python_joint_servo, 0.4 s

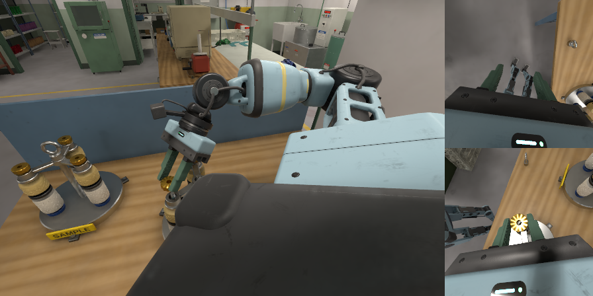R joints 85 97 -59 133 -61 60 -38, 350 -302 258, 22 58 -78, 94 -35 0, 34. L joints 125 56 -81 120 -73 104 -96, 398 253 316, 0 1 -100, 31 -95 -1, 64. Torso joints 450. Base. Head -66 38. Camera 123 -79 578, 32 -72 -61, -91 -41 0
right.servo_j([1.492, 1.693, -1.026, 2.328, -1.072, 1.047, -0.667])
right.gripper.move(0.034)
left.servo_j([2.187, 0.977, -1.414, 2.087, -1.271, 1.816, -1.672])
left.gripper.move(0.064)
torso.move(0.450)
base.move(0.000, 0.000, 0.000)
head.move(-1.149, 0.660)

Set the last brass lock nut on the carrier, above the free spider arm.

right.servo_j([1.451, 1.702, -1.068, 2.333, -1.103, 0.988, -0.704])
right.gripper.move(0.000)
